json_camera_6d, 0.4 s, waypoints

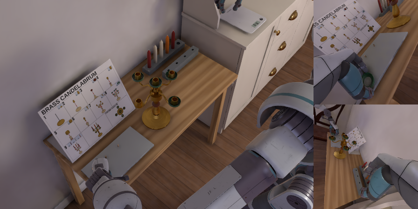R 339 -453 1705, 1 62 79, -99 12 -8, 37, tips 22 29 153, 30 87 155, 5 87 155. L -225 323 1601, 1 59 81, 32 76 -56, 53, tips 21 -14 153, 29 -89 155, 6 -85 154. Base. Camera 1485, -1 -61 -79
{"right": {"position": [0.339, -0.453, 1.705], "rotation": [0.145, 0.778, -0.611, -0.989, 0.122, -0.079], "gripper": 0.037, "thumb": [0.022, 0.029, 0.153], "index": [0.030, 0.087, 0.155], "middle": [0.005, 0.087, 0.155]}, "left": {"position": [-0.225, 0.323, 1.601], "rotation": [0.948, -0.265, 0.176, 0.318, 0.765, -0.560], "gripper": 0.053, "thumb": [0.021, -0.014, 0.153], "index": [0.029, -0.089, 0.155], "middle": [0.006, -0.085, 0.154]}, "base": [0.000, 0.000, 0.000]}

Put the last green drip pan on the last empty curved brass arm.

{"right": {"position": [0.338, -0.453, 1.704], "rotation": [0.145, 0.778, -0.611, -0.989, 0.122, -0.079], "gripper": 0.038, "thumb": [0.021, 0.029, 0.153], "index": [0.030, 0.087, 0.155], "middle": [0.005, 0.087, 0.155]}, "left": {"position": [-0.225, 0.325, 1.602], "rotation": [0.949, -0.263, 0.177, 0.316, 0.761, -0.567], "gripper": 0.036, "thumb": [0.021, -0.022, 0.153], "index": [0.029, -0.083, 0.154], "middle": [0.006, -0.083, 0.154]}, "base": [0.000, 0.000, 0.000]}
